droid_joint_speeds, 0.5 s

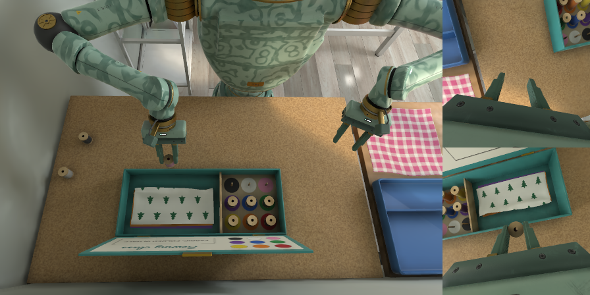R joints 100 71 -100 136 -149 86 45, 456 -278 123, 47 0 -88, 1 -100 1, 29. L joints 102 73 -97 140 -132 83 21, 411 242 143, 34 -17 -93, -43 -90 1, 48. Torso joints 274. Base. Camera 706 -149 842, -37 3 -93, 1 100 3

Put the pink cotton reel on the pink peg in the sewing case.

[-0.02, -0.72, 0.03, -0.18, -0.05, 0.11, 0.15, 0.79, 0.00, 0.00, 0.00, 0.00, 0.00, 0.00, 0.00, 0.56, 0.001, 0.000, 0.000, 0.000]
